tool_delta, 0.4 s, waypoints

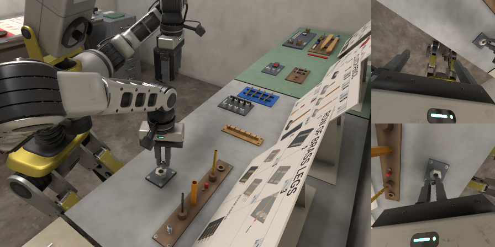R -51 500 504, 0 100 0, -100 0 8, 13. L -36 343 759, 0 100 0, -28 0 -96, 110. Base. Camera 562, 1 59 81, 100 -2 0

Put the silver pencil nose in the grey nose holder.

R502508507500501501495 L500500500 B500500500
